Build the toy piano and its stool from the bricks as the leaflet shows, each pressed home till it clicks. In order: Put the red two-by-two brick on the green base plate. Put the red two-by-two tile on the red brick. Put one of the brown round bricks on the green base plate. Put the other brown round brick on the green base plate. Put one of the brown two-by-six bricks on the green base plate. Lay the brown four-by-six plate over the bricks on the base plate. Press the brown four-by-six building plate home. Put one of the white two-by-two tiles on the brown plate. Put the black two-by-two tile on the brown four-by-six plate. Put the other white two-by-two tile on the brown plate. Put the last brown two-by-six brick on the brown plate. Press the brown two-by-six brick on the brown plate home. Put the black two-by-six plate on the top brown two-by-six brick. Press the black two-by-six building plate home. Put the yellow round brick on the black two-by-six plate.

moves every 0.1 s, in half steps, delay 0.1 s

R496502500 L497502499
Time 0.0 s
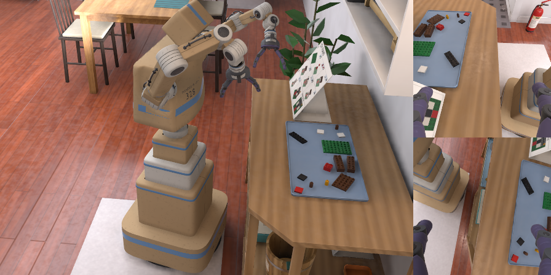C535 R536735664515592537598482505126t500426646i500574647e470688631 L579760777497566425400496501126t500575646i500426647e540737859

R496498500 L497496499
R496488500e514492503 L497486499e510492492
R496476500e523482497 L495472498e513482490
R497464499e520468500 L495462498e511470491
R496454500e512452512 L497452499e512460488
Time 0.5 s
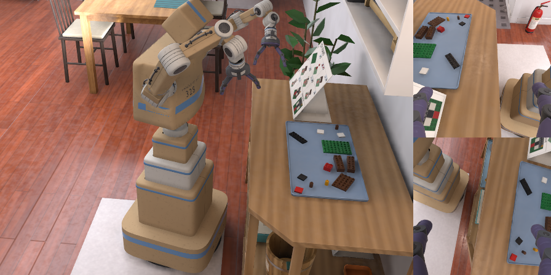C535 R536731664515592537598482505126t500426646i500574647e472687630 L579756777497565424400496501126t500575646i500426647e541735858

R496444500500500500500e506442524 L497442499e515454485
R496450500e503446518 L497448497e512454486
R496458500e504452514 L495456498e506454493
R497460499e503452512 L497458499e504452494
R497462499e504454509 L497460499e502454495
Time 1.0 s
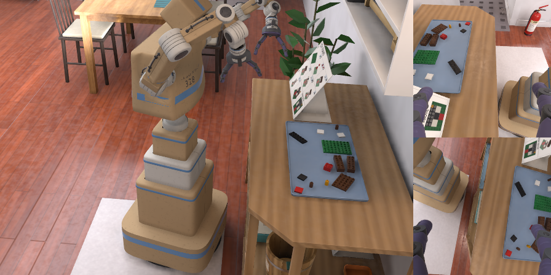C535 R536717664515592537598482505126t500426646i500574647e473674632 L579742777497565424400496501126t500575646i500426647e543724857

R496464500e503454507 L497460497e504456494
R496460500e502454510 L497458497e504454494
R496460500e503452512 L497458499e502452495
R496462500e504454509 L497460499e503454497
R496464500e505456507 L496462500e503456497
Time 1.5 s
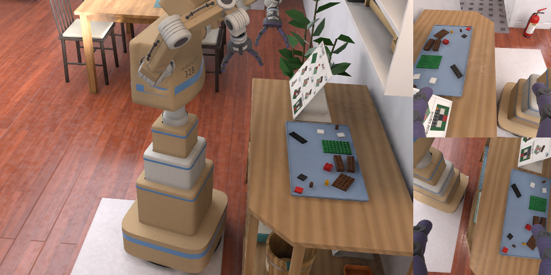C535 R536706664515592537598482505126t500426646i500574647e473662633 L579731777497565424400496501126t500575646i500426647e543713856

R496466500e504456505 L497464497e503458497
R496474500e503464497 L497472497e501462497
R497486499e503474497 L497482499e501472497
Re504488500
hold
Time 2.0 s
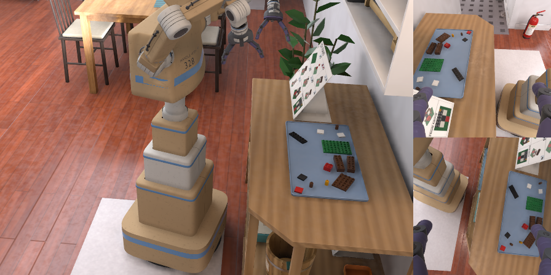C535 R536698664515592537598482505126t500426646i500574647e473653632 L580723777497565424400496501126t500575646i500426647e542703857

hold
hold
L495500498
B500500498
B501499492
B502497483
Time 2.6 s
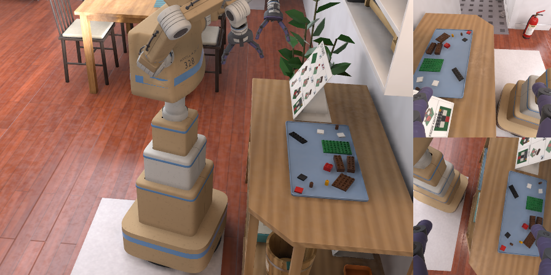C535 R536698663515592537598482504126t500426646i500574647e473653632 L580723776496565424400496501126t500575646i500426647e542703857

B504494472
B505493463
B506491454
B506489445
B507488437
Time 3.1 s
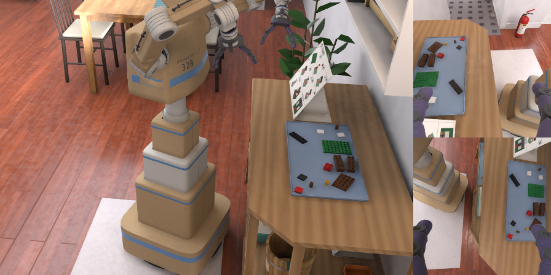C535 R527698650520592535598482492126t500426646i500574647e462653628 L585723757486565426401496514126t500575646i500426647e556703844

B508487432
B509486426
B509485422
B509484420
B510484417
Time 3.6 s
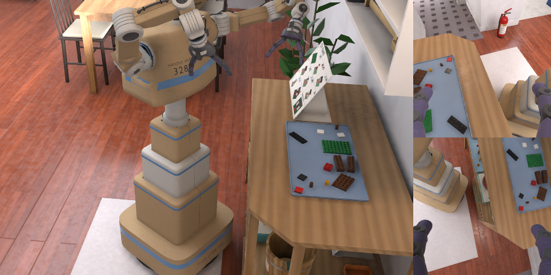C535 R502698629528592528592482466126t500426646i500574647e434653624 L586723716467565432408495540126t500575646i500426647e581703809

B510484416
B509484417
B509484420
B509485424
B508486428
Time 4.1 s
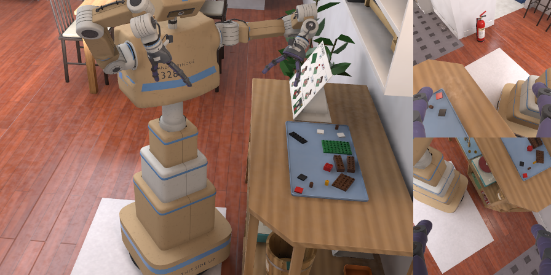C535 R469698613535592519578482440126t500426646i500574647e403653628 L575723672449565445424496565126t500575646i500426647e597703762

B508487434
B507489442
B506491450
B505492459
B504494467
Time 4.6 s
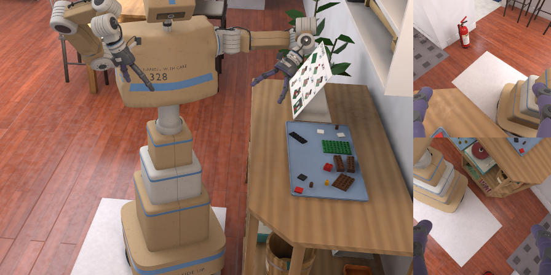C535 R443698608539592511563482425126t500426646i500574647e380653638 L559723642438566457440496580126t500575646i500426647e600703723

B503496477
B501498488
hold
hold
hold
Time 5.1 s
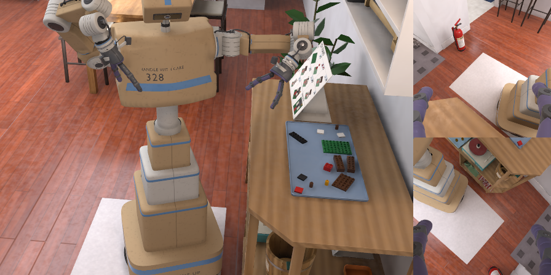C535 R436698608539592508559482421126t500426646i500574647e374653642 L554723635436566461445496583126t500575646i500426647e599703711

hold
hold
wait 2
E502500
E515500
E539500
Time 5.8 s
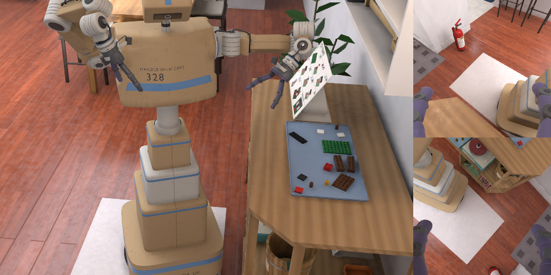C535 R436698608539592508559482421126t500426646i500574647e374653642 L554723635436565460444496583126t500575646i500426647e599703711

E572500
E604501
E630501
E648501
E655501
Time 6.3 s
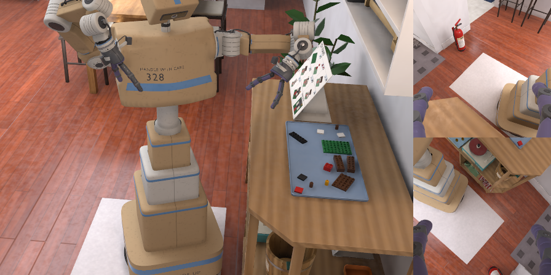C535 R436698608539592508559482421126t500426646i500574647e374653642 L554723635436565460444496583126t500575646i500426647e599703711

E653501
E641501
E618501
E587500
E553500
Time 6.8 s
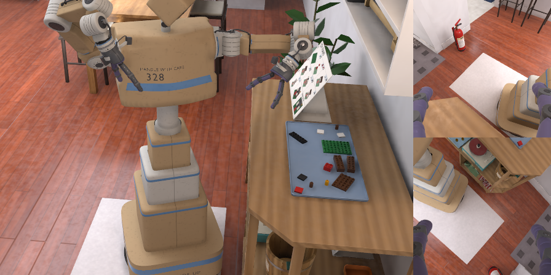C535 R436698608539592508559482421126t500426646i500574647e374653642 L554723635436565460444496583126t500575646i500426647e599703711

hold
hold
hold
hold
hold
hold
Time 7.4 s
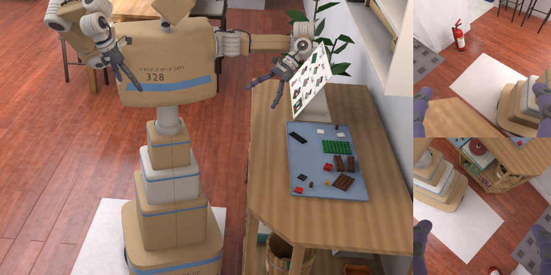C535 R436698608539592508559482421126t500426646i500574647e374653642 L554723635436565460444496583126t500575646i500426647e599703711

hold
L496502498498500500500
L492504490496500498500
L487506478490502496500
L481506465484502496500e495514476
L477506451478500497500e495524472
L470506439474500497500e495528466
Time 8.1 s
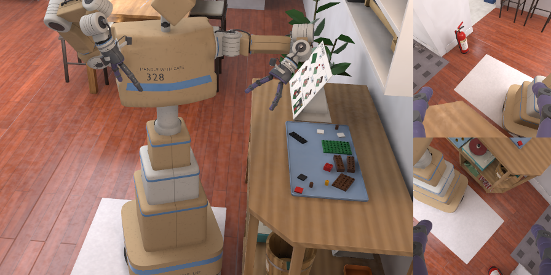C535 R436698608539592508559482421126t500426646i500574647e374653642 L552724631436564457445502584126t500575646i500426647e599704709

L466502431468498501500e493538468
L462496425462494505500e493548470
L464488421460488509500e489556474
L470480421458482513500e485566476
L480474425459476519500e481578481
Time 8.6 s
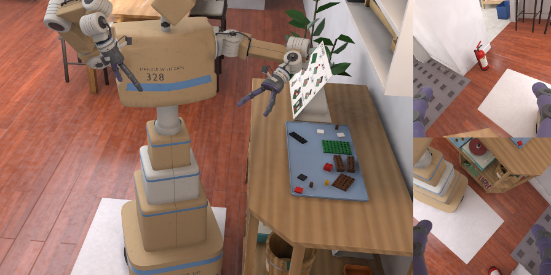C535 R436698608539592508559482421126t500426646i500574647e374653642 L544723611437548439442524578126t500575646i500426647e597715702

L500470430459468525500e478586491
L528470439463458531500e474590503
L559476450467448537500e468594513
L591488467473440541500e465598525
L624508487481434543500e459596535
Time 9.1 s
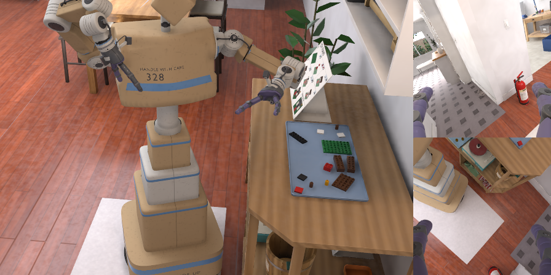C535 R436698608539592508559482421126t500426646i500574647e374653642 L548715593455510411416529546126t500575646i500426647e591737701

L652536510489428544500e453592543
L677572535501420544500e449586553
L690614563515416542500e446578556
L689652593529416539500e442570558
L680688629541416537500e438562560
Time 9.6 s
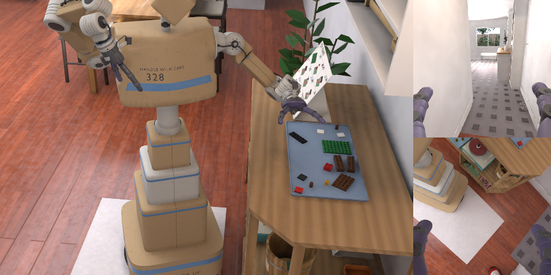C535 R436698608539592508559482421126t500426646i500574647e374653642 L591728597517501401402495483126t500575646i500426647e580759714

L652702656551422537500e438552556
L617702675555430534500e441542550
L577674672551442531500e451530543
L546644659547452527500e461520535
L524604627537464521500e473510523
